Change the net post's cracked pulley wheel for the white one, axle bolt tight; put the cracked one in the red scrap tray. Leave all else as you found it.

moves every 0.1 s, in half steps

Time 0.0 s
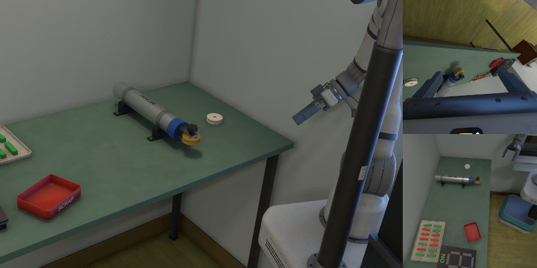C529 R588675607427567485484463409110e620566555

R500500500500500500460
R496500501501500499460
R487498504501498496460
R472498506504498493460
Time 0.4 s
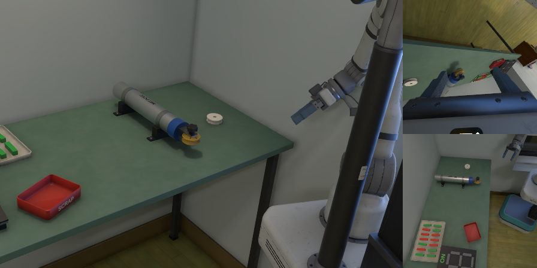C529 R586675607429569485484464408085e620566555

R455496512507496487462
R438494518510494482500
R424494524511492477500
R414494525512492476500
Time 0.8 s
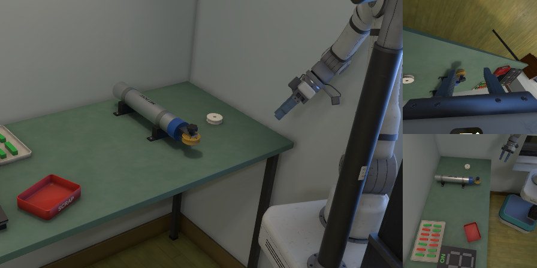C529 R572674611440579487484472405052e614565552

R411492525514490474500
R411492525514490474500
R413492526511490474500
R413492526511490474500
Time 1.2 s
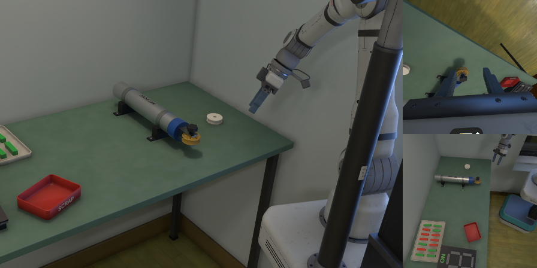C529 R554672617457590491487484402052e606565552

R413492526511490474500
R411490525511488474500
R413490526510488473500
R414492525508488474500
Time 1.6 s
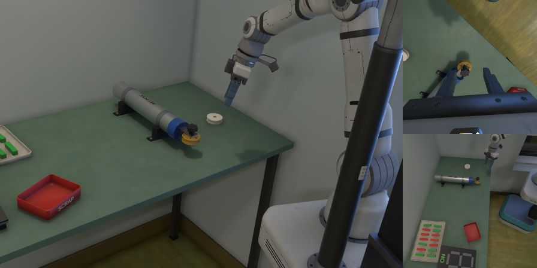C529 R535670623476597495493493400052e595569557

R414492525508490474500
R421492524508490477500
R430492521507490479500
R445492516505492483500
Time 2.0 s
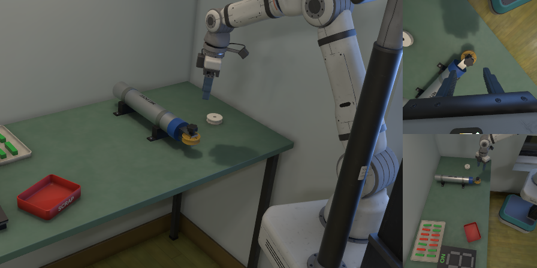C529 R519669628493600499500499400052e581575563

R456494513503494486500
R469496509501496490500
R479498507
R490498504501498499500
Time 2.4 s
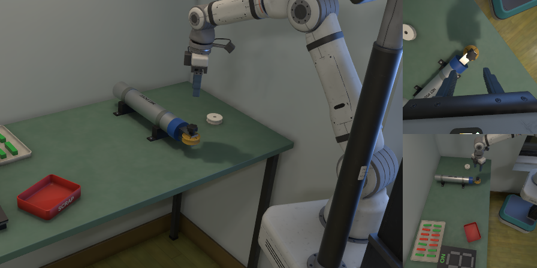C529 R513668630500600500502500400052e574580566

hold
hold
hold
R501504499
R501516499e500516500
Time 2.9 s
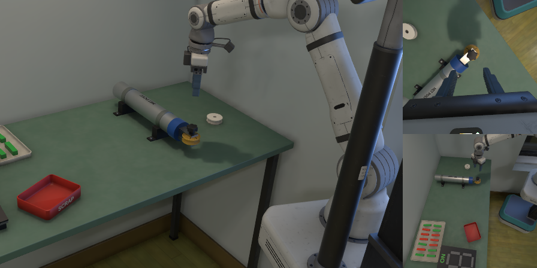C529 R513668630500600500503500400052e574580566

R499532499e500534500
R499546501e499546501
R500554500e497546503
R501550499e499544501
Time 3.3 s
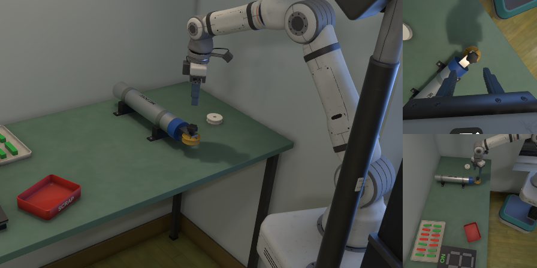C529 R513677630500600500503500400052e574589567

R500544500e499544501
R500540500e500544500
R500544500e500544500
R500542500e500544500
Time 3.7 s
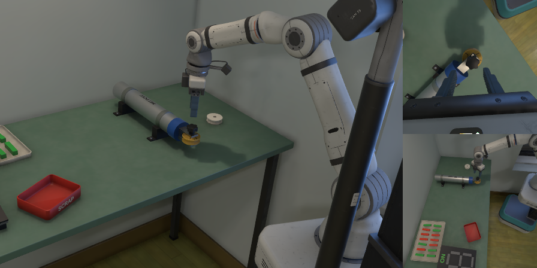C529 R513687630500600500503500400052e574598567

R500538500e500542500
R500528500e503540497
hold
hold
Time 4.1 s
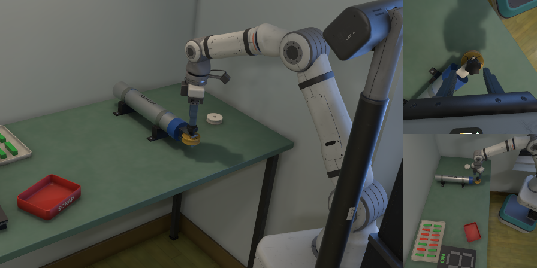C529 R513693630500600500503500400052e574605566

hold
hold
hold
R501502499500506500500
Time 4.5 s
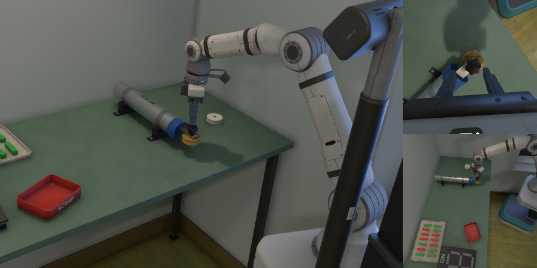C529 R513692630500600500503500400052e574605566

R501504496500514500500
R501508496500528500500
R501512493500536500500
R501516493500536500500
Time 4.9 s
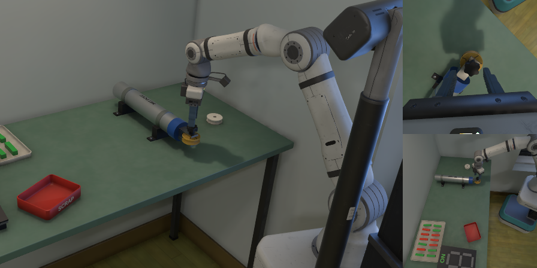C529 R513694629500600500485500401052e574605566

R503518494500532500500
R501524496500526500500
R500528497500518500500
R500526497499510499500
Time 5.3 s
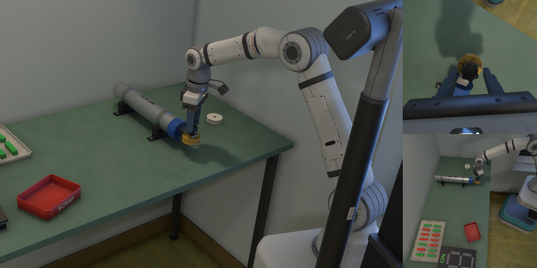C529 R514699628499600500466500406052e573605566

R500518500500504500460
R500510500500500500460
R501502499500498500460
R500500500500498500460
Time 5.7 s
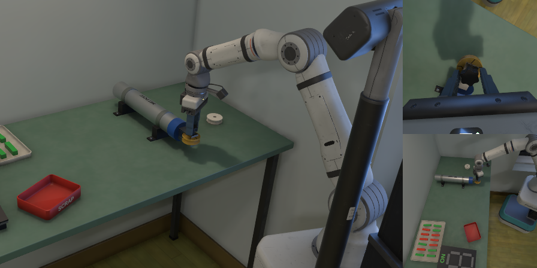C529 R514702628500600500465500406039e573606567

R500498500500500500465
hold
hold
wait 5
R499496499500490500500
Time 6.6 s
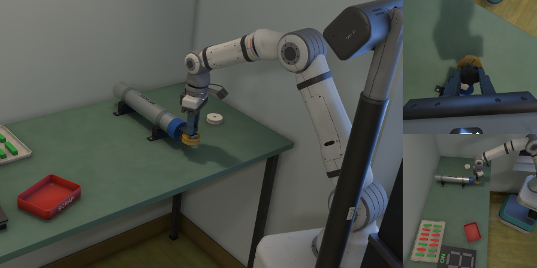C529 R514701628500600500465500406032e573606567

R499496499500476500500
R499496499500454500500
R499496499500434500500
R499496499501412501500
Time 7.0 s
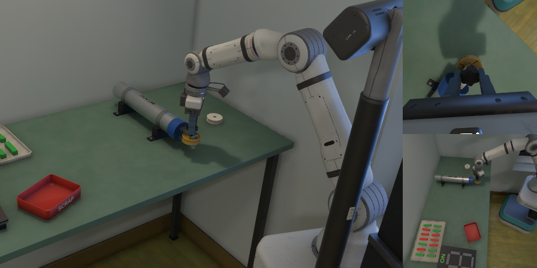C529 R514701628500600500486500401032e573606567

R499496499501396501500
R499496499501390501500
R499496499501388501500
R499496499500388503500
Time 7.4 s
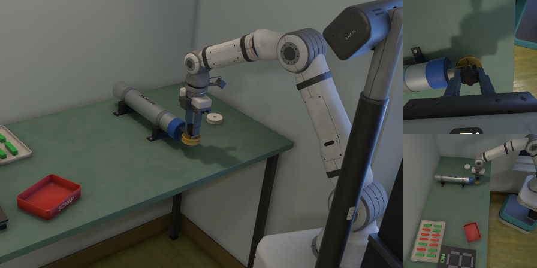C529 R514701628501600500564499423032e573606567

R499496499500388503500
R499496499500388503500
R500496497500388503500
R500496497500388503500
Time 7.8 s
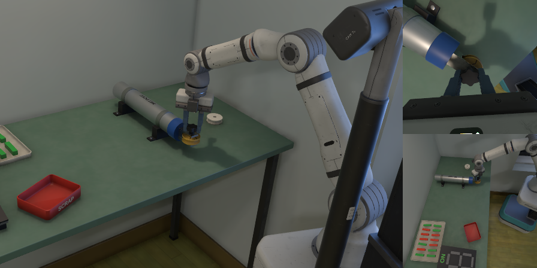C529 R514701628501600500600499493032e572606567

R500496497499388501500
R500496497499388501500
R500496497499388501500
R500496497499388501500
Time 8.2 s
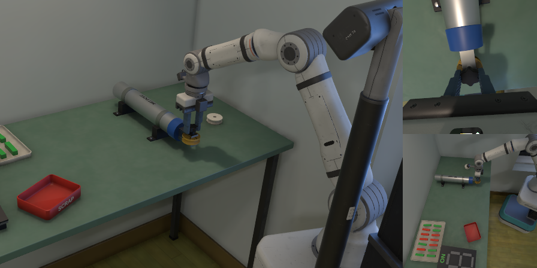C529 R514701628501600501580499560032e572606567

R500496497499388501500
R501496499499390501500
R501496499499390501500
R501496499497388500500
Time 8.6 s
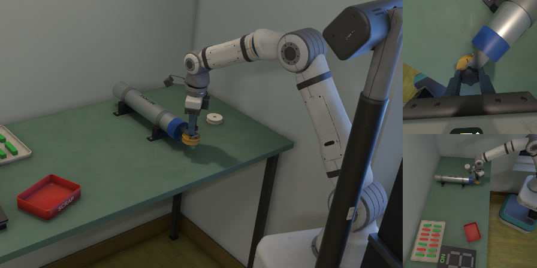C529 R513701628500600501512499599032e573606567

R501496499497388500500
R501496499497388500500
R501496499497388500500
R501496499497390500500
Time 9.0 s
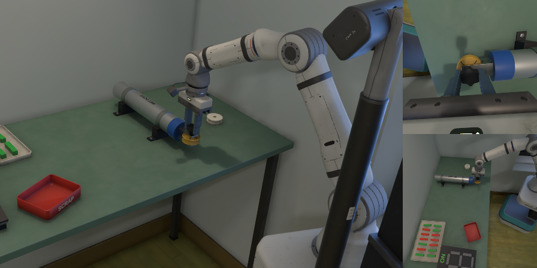C529 R513701628500600501429499570032e573606567

R501496499499390499500
R501496499499388499500
R500496500499390499500
R500496500499398499500
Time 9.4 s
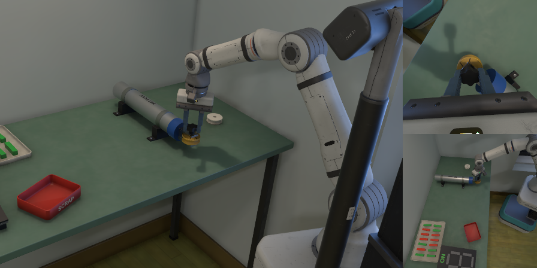C529 R514701628500600501400500508032e573606567

R500496500500410500512
R500496500500442500500
R500496500499474499500
R500498500500492500500
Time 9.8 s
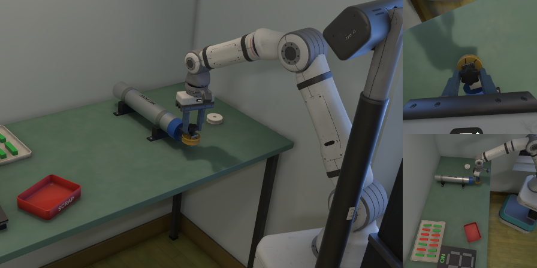C529 R514701628500600500410500456037e573606567

hold
hold
hold
hold
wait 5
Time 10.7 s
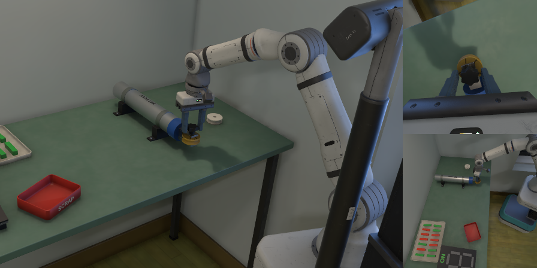C529 R514701628500600500411500455044e573606567

R500500500500536500500
R500500500500572500500
R501500499499598499500
R501500499499608499500
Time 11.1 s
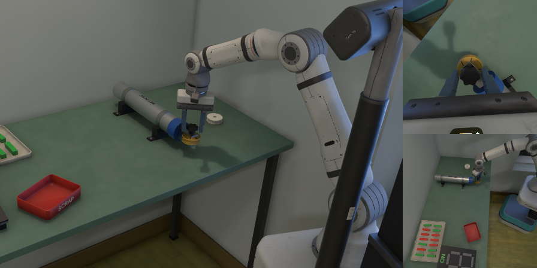C529 R514701628500600500400500507044e573606567

R500500500500614500500
R500500500501616499500
R500498500500616500500
R500498500500616500500
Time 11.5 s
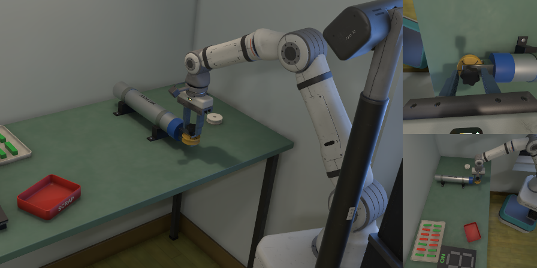C529 R514701628500600500430500572044e573606567

R500498500499616499500
R500500500499616499500
R500502500500614500500
R501500499500614500500
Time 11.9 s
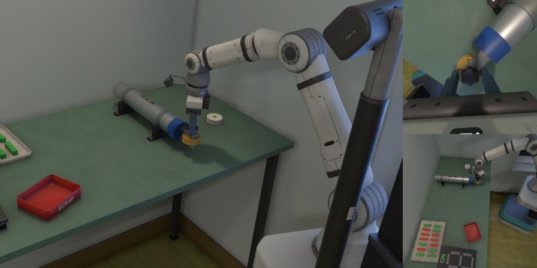C529 R514701628500600500506500600044e573606567

R500498500500616500500
R500498500499616499500
R500500500499616499500
R500500500500616500500
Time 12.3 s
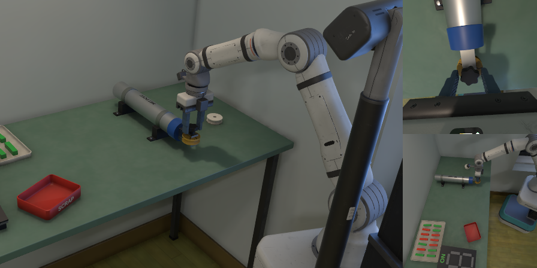C529 R514701628500600500584500553044e573606567

R500500500500616500500
R501498499500614500500
R500500500500614500500
R500500500500616500500
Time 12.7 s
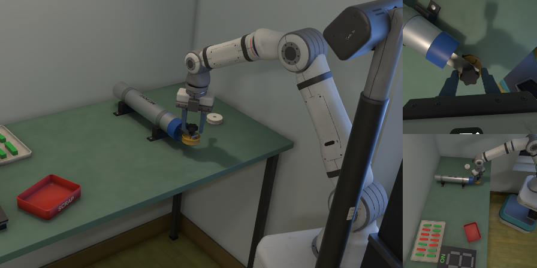C529 R514701628500600500596500474044e573606567

R500500500499616499500
R500500500499616499500
R500500500500616500500
R500498500500614500500
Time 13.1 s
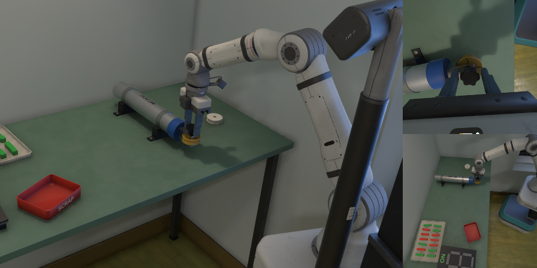C529 R514701628500600500545500411044e573606567

R501498499500604500500
R500500500500588500460
R500500500500556500460
R500500500500526500460
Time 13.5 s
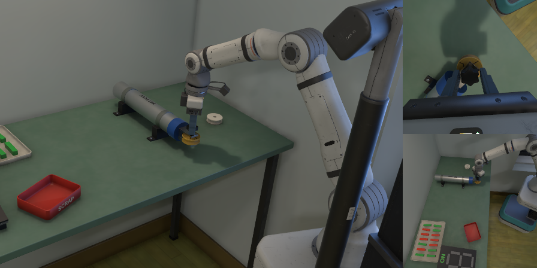C529 R514701628500600500495500400039e573606567

R500500500500508500461
hold
hold
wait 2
R500500500500464500500
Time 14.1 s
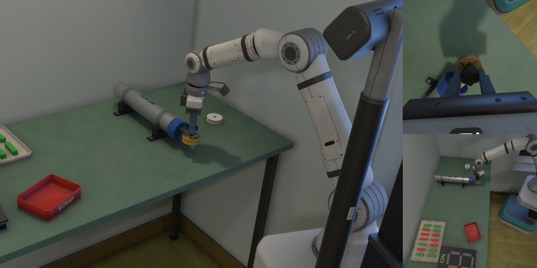C529 R514701628500600500493500400032e573606567

R500500500500428500500
R500500500500402500500
R500500500500392500500
R500500500501386501500
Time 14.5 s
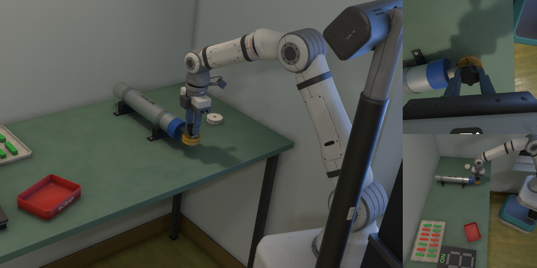C529 R514701628500600500561500420032e573606567

R500500500501384501500
R500500500501384501500
R501500499501384501500
R501500499500384503500
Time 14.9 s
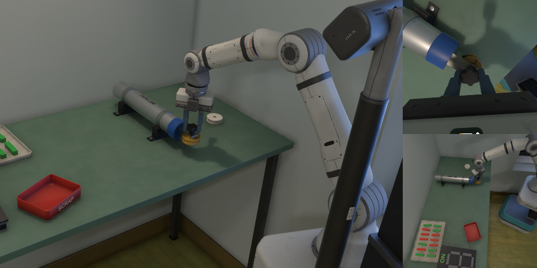C529 R514701628501600500600499492032e573606567

R501500499500384503500
R501500499500384503500
R501500499499384501500
R501500499499384501500
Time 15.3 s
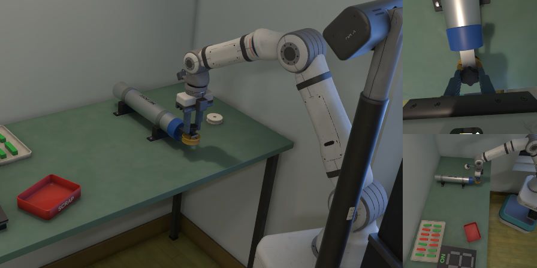C529 R514701628501600500573499569032e572606567

R501500499499386501500
R501500499499386501500
R501500499499384501500
R501500499499384501500
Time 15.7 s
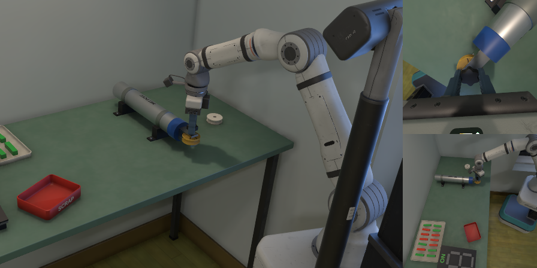C529 R513701628501600501498499600032e573606567

R501500499499384501500
R501500499499384501500
R501500499497384500500
R501500499497384500500
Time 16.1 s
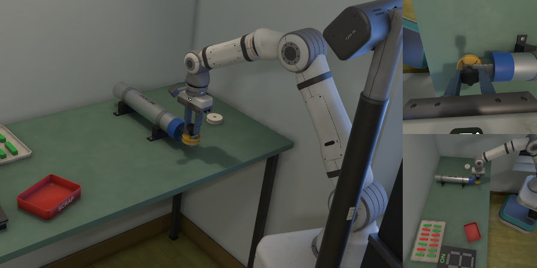C529 R514701628500600501424499565032e573606567

R501500499497384500500
R500500500497384500500
R500500500497386500500
R500500500500396500500
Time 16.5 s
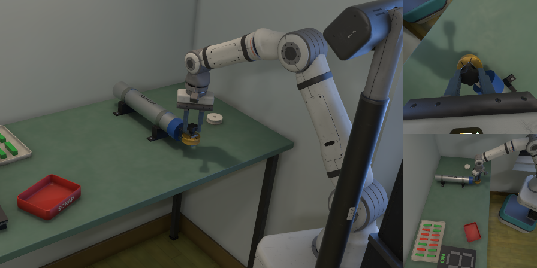C529 R514701628500600501400500498032e573606567

R500500500500412500512
R500500500500442500500
R500500500500472500500
hold
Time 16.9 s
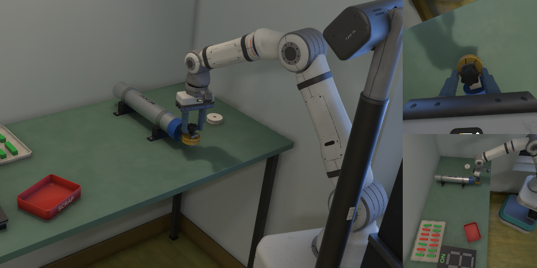C529 R514701628500600500411500455044e573606567

hold
hold
hold
R500498500500536500500
R500498500500572500500
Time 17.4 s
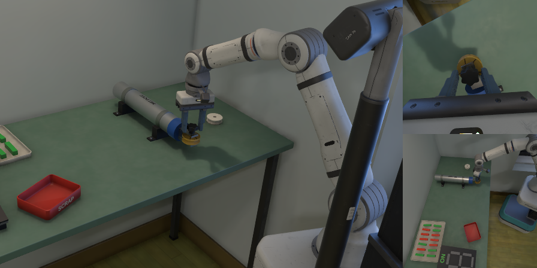C529 R514701628500600500404500470044e573606567

R500500500499594499500
R500500500499602499500
R500500500500606500500
R501498499500608500500
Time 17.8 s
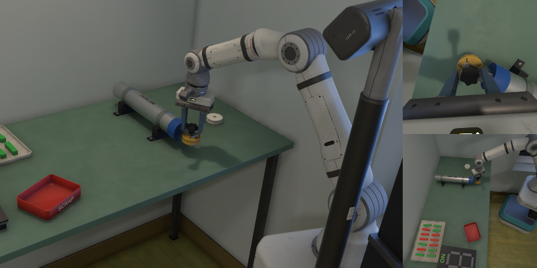C529 R514701628500600500409500542044e573606567

R501498499500608500500
R500500500500606500500
R500500500500606500500
R500500500499606499500
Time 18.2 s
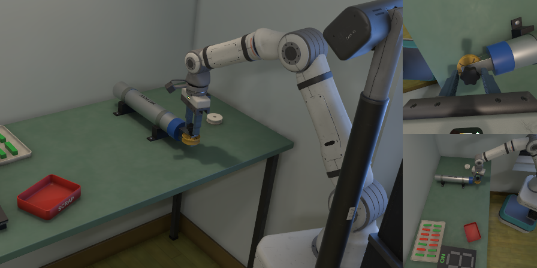C529 R514701628500600500465500594044e573606567

R500500500499608499500
R500500500500608500500
R501500499500606500500
R501500499499606499500
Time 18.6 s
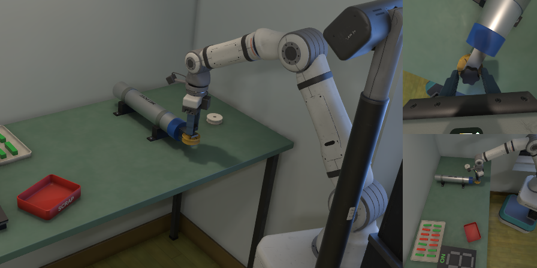C529 R514701628500600500540500592044e573606567

R500500500499606499500
R499500501500606500500
R500498500500608500500
R500498500500608500500
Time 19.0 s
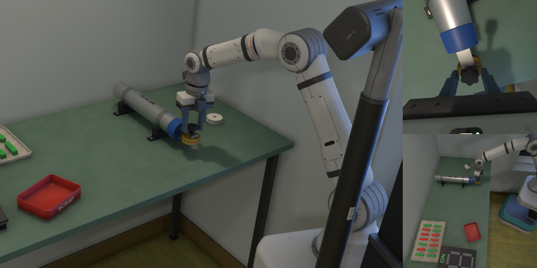C529 R514701628500600500593500537044e573606567

R500500500499606499500
R501500499499606499500
R500500500500606500500
R500498500501608499500
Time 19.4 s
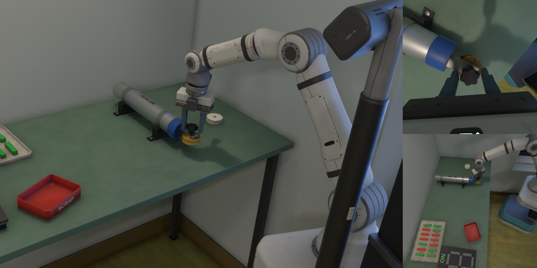C529 R514701628500600500592500462044e573606567

R500500500500608500500
R500500500500606500500
R501500499500606500500
R499498499500606500500
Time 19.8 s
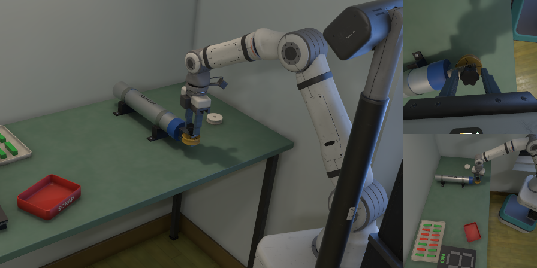C529 R514701628500600500539500408044e573606567

R500500500500600500500
R500500500500586500460
R500500500499556499460
R500498500500526500460
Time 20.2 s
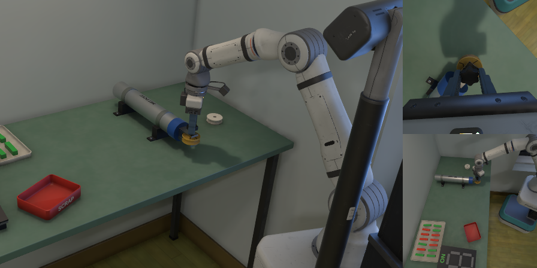C529 R514701628500600500488500401033e573606567

R500500500500508500466
hold
hold
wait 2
R500500500500464500500
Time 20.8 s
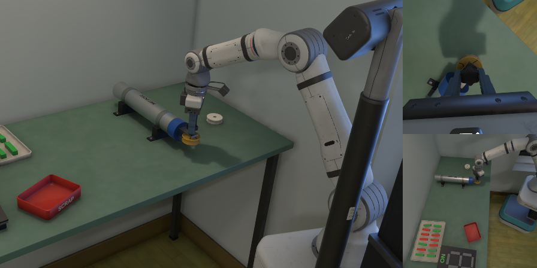C529 R514701628500600500486500401032e573606567

R500500500500428500500
R500500500500406500500
R500500500500398500500
R500500500501394501500
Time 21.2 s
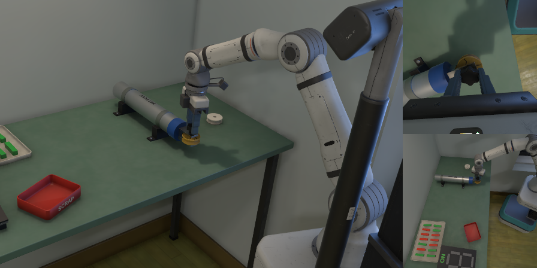C529 R514701628500600500546500411032e573606567

R500500500501392501500
R500500500500392500500
R500500500499394501500
R501500499500394503500
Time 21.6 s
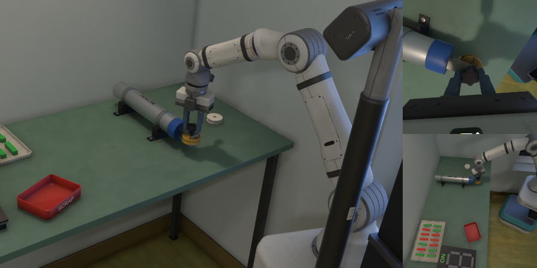C529 R514701628501600500595499469032e573606567

R501500499500392503500
R501500499499392501500
R501500499499394501500
R501500499499394501500
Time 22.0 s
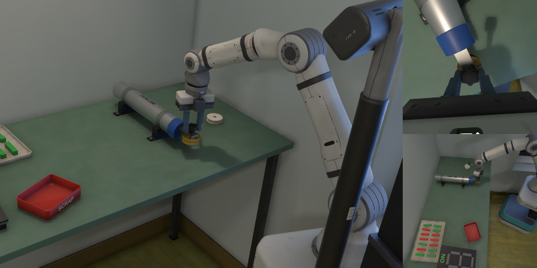C529 R514701628501600500590499544032e573606567

R501500499499394501500
R501500499499392501500
R501500499499392501500
R501500499499394501500
